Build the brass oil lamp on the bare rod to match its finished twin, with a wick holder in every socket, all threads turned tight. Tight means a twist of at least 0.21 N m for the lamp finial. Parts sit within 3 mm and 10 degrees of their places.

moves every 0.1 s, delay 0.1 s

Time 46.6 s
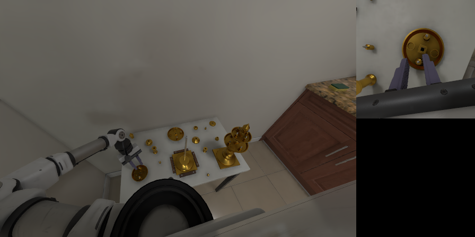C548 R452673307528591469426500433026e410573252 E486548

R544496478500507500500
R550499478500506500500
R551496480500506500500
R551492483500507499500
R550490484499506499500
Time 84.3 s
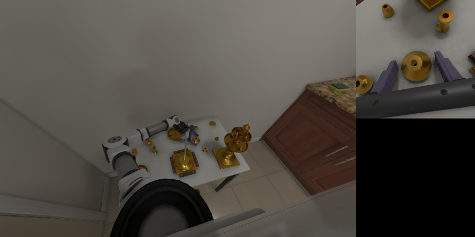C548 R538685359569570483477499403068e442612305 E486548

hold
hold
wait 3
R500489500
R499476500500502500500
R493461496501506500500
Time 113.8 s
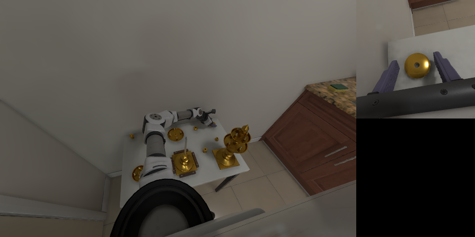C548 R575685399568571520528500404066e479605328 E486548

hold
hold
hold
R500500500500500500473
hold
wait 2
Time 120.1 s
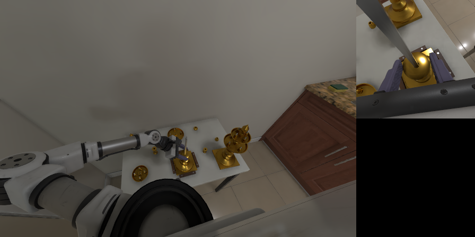C548 R516659320571571498498499400051e413576269 E486548

R501502501501500500509
hold
R501502501500500500500
hold
hold
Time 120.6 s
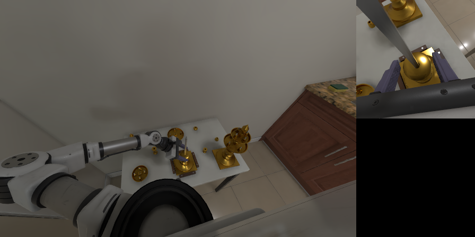C548 R516660320571571499498500400060e413577269 E486548

hold
hold
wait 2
R491492500
R481485501500498500484
R469484504500493500500
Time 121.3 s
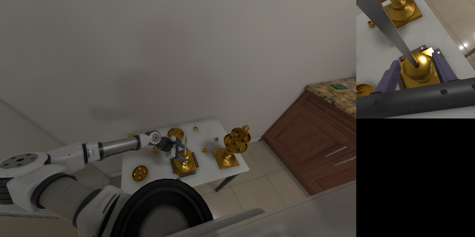C548 R512657321571571500499500400060e412575264 E486548

R460489507500489500500
R455501512500486500500
R454513516500485500500
R454516520500483500500
R453512522500483500500
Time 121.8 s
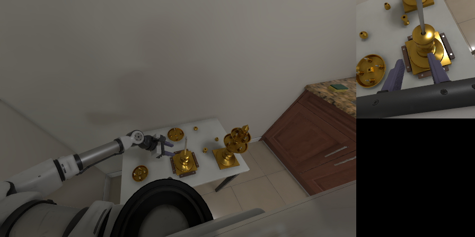C548 R493657326569571514521500402044e410577247 E486548

R451507522500483500500
R451506520500484500500
R456510515500485500500
R465515511500487500500
R480518506500491500500
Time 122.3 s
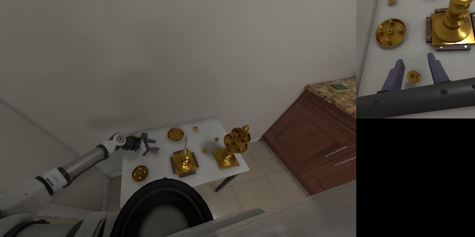C548 R469662336563570533547500412044e410581238 E486548

R492518503
R499512501
hold
hold
hold
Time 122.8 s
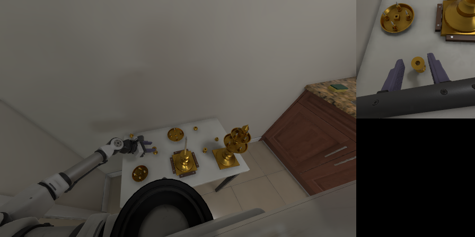C548 R465668337561570537552500415044e410584238 E486548

hold
R503507502
R506514503
R507519504
R505519503
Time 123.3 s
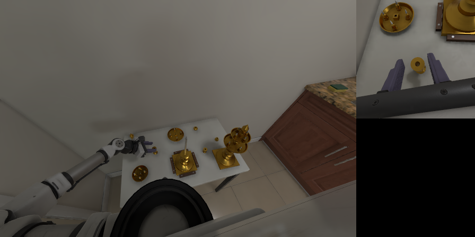C548 R467672338561570537552500415044e410587240 E486548

R503515502
R501509501
R501505500
hold
R500500500
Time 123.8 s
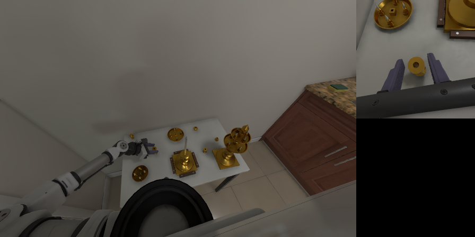C548 R468678338561570537552500415044e410590242 E486548

R499499500500500500473
hold
R500500500
hold
hold
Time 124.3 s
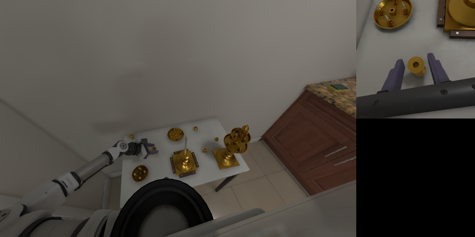C548 R468677338561570537552500415032e410590242 E486548

hold
hold
hold
R500487500
R502472499500502500500
R507458496500507500500e498470500
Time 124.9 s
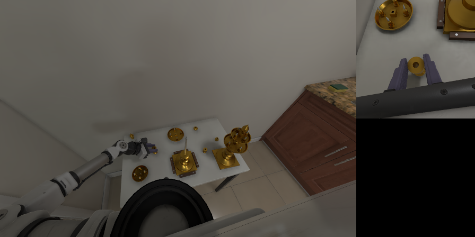C548 R468672338561571536551500414029e410586241 E486548

R513451493500511500500e498470499
R520449490500513500500e500471499
R525450487500514500500
R527451485500515500500
R528452484500515499500
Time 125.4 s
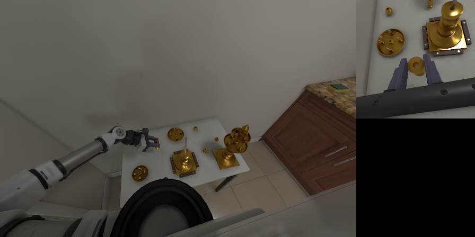C548 R479647333567571522531500405029e410571241 E486548

R526451484500513499500
R523450485500512500500
R520448486500510500500
R518447487500509499500e505478498
R517447488500508499500e505478497
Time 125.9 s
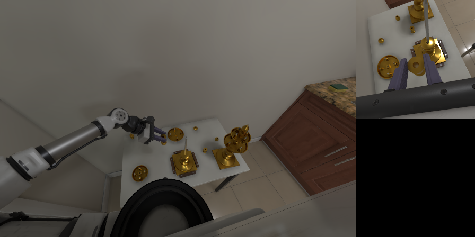C548 R490620325570571508511500401029e412559240 E486548

R517449488500508499500e505480498
R520454490500507499500
R524462491500507499500
R525478495500505499500
R522492498500503500500
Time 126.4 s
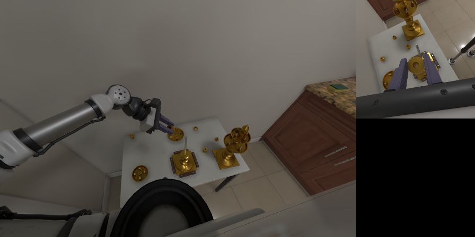C548 R501599321571571499499500400029e414550243 E486548

R513499500
R505500500
hold
hold
R510501500
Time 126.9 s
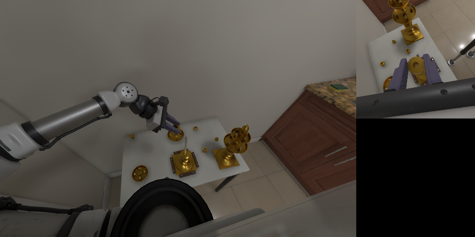C548 R505599321571571499498500400029e415550245 E486548

R521502500e502493512
R524503499e503492515
R520504499e501501514
R515505499e498508512
R511505500e497511510
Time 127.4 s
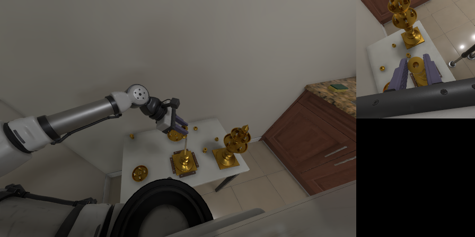C548 R514601320570571499498500400029e415549252 E486548

R506506500e498507506
R502509500e499505503
R500512500e499504502
R500516500e499505504
R500522500e498506504
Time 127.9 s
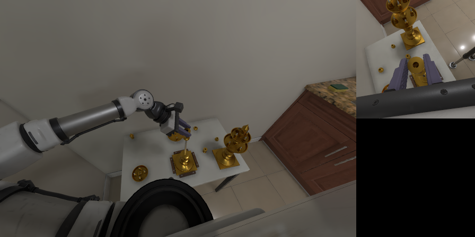C548 R516607320571571499498500400029e414552255 E486548

R500527500e498507505
R500535500e498511508
R500542500e498515511
R500546500e498518513
R500547500e499519515
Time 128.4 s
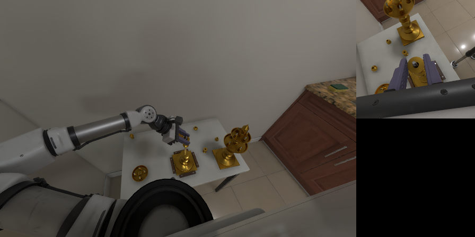C548 R516626320571571499498500400029e413559259 E486548

R500547500e498520513
R500545500e499520513
R500534500500500500500e501516512
R500521500
R500511500
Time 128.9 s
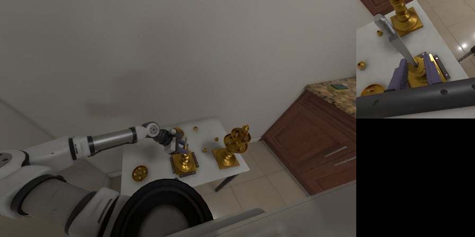C548 R516647320571571499498500400029e413568265 E486548

R500506500500500500510
R500502500500500500509
hold
hold
hold
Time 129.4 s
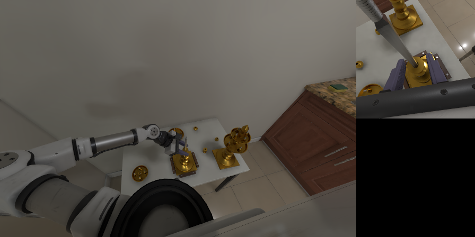C548 R516647320571571499498500400038e413569266 E486548

hold
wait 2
R492492501
R482484503500499500495
R472485512500496502500
R468494522500494503500
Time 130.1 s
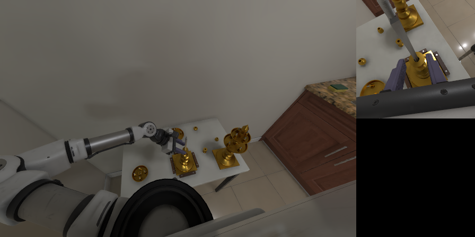C548 R510643322570571501501500400038e412567260 E486548

R472509533500494503500
R479522540500493503500
R486530542499494503500
R489532542499494503500
R493532543500494503500
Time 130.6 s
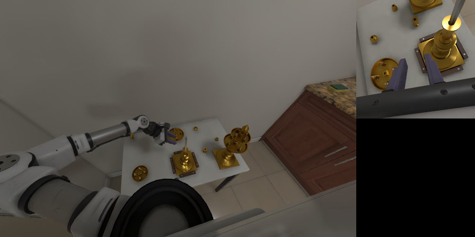C548 R499653342566575507511499401033e413573269 E486548

R494530545500493504500
R494526547500493504500e514511536
R494523547500493504500e515510535
R494522543500494503500e515512530
R494522535500494503500
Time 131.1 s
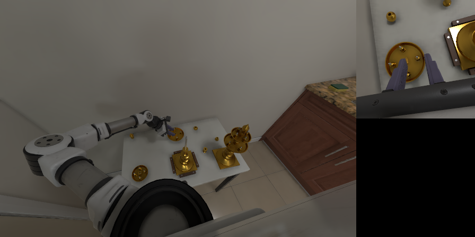C548 R495668367560579514523499403033e420580287 E486548

R496523521
R499520509500498501500
R500512502
hold
hold
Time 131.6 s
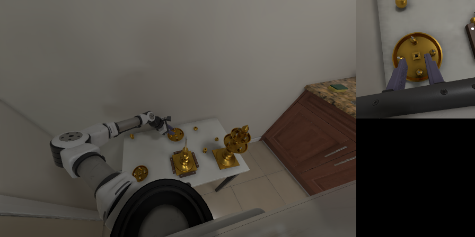C548 R495675371558580515526500403033e423585291 E486548

hold
R508510502
R515519504
R517525504
R512524504
R508520502
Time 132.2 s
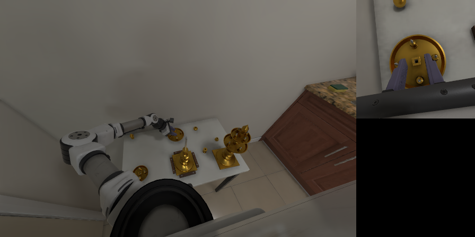C548 R500682372558580515526499403033e427591296 E486548

R504512502
R501505501
R500501500
hold
R500500500500500500474
